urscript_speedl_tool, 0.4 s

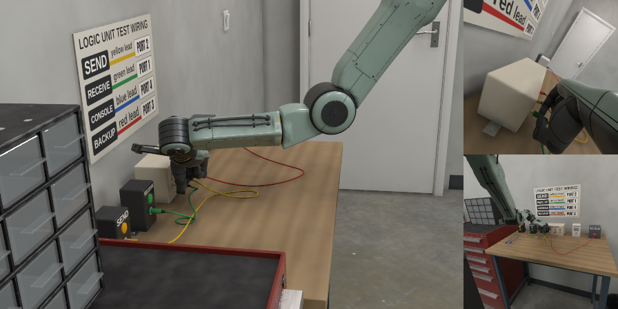R -141 546 1306, -8 97 23, 27 -20 94, 0, tips 22 45 128, 25 67 131, 8 54 76, -14 52 67. Base. Camera 1438, -1 33 94, 100 4 0

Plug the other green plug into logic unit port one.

speedl(in_tool([0.011, -0.001, 0.001, 0.00, 0.00, -0.02]), a=5)
rq_move(255)
set_thumb([0.000, 0.000, 0.000])
set_index([0.000, 0.000, 0.000])
set_middle([0.000, 0.000, 0.000])
set_ring([0.000, 0.000, 0.000])
set_base([0.000, 0.000, 0.000])
